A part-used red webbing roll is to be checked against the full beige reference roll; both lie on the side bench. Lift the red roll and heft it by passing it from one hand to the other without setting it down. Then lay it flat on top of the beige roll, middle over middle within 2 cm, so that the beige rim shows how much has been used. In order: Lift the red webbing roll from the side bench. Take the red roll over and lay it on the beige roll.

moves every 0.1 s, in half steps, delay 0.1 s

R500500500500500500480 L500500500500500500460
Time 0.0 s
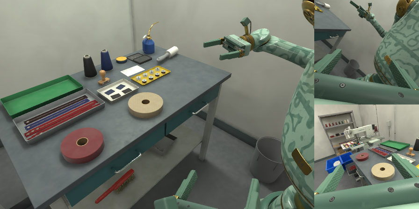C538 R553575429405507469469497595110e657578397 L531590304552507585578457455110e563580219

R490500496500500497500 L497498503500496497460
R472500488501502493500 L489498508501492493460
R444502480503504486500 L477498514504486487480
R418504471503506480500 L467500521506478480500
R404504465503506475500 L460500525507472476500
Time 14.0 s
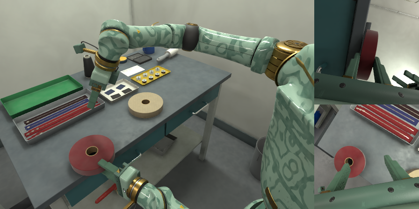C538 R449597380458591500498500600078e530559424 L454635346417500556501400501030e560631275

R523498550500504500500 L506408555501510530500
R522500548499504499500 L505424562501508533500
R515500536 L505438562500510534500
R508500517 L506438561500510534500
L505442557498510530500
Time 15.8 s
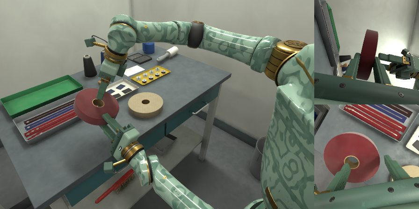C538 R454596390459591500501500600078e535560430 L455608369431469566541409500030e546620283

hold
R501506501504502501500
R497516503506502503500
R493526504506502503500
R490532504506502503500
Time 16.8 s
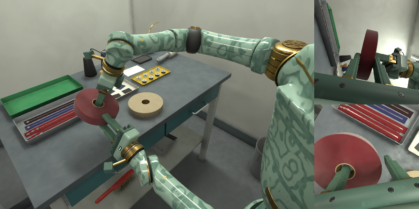C538 R450607391457590505503496600070e534564429 L455608369431469566541409500030e546620283

R500502500500500500460
R501500499500500500490
R501498499500500500490
R501498499500500500490
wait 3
L501496501501500501530
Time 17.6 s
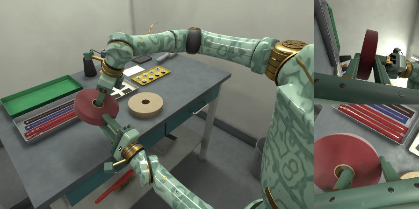C538 R449607391457590504503497600056e534565429 L455609369431470566541409500030e546620283

hold
hold
hold
hold
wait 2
L511504489
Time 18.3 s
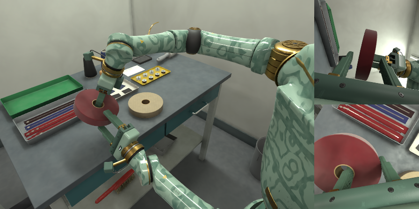C538 R449607391457590505503496600056e534565429 L455608369431469566541409500060e546619284

R503498500 L523508478
R508500506499502499500 L537512464
R518502516499504496500 L547514454
R536510534497510491500 L554512447
R553516552496514487500 L556504446
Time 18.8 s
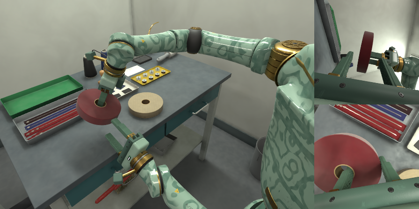C538 R453609395460592505506497600056e536565431 L465612359431469566541409500060e556630274

R564522563493516482500 L554500447
R569524564492518480500 L552498450
R570524566493518482500 L540498461
R571524567495518480500 L527498473
R570524569493518479500 L514498486
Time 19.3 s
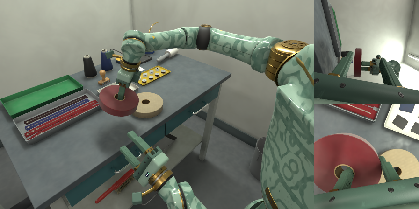C538 R470615413477597506522500598056e549565442 L477612348431469566541409500060e567636263

R570524569493520482500
R570524569493520482500
R570522566495518480500
R564524560493516482500
R553528552495514486500
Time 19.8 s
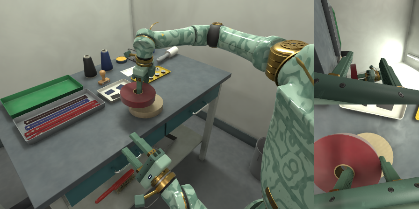C538 R488622431495600502538499592056e561566449 L478612348431469566541409500060e568636262

R535536533497510491500
R517540517499504496500
R506532506500502497500
R500520500
R501510499
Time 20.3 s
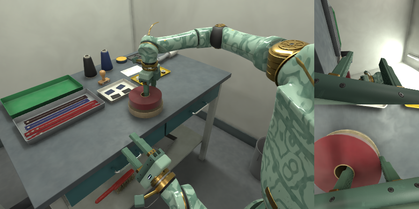C538 R493631436501600502543498590056e563568449 L478612348431469566541409500060e568636263

hold
hold
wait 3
R499496499
hold
R500496500
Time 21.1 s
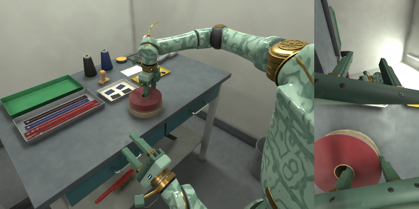C538 R493632436501600502543498590056e563568449 L478612348431469566541409500060e568636263

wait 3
R501502499499500501500
R501506499
R501508499499500501500
R501508499
R500498500
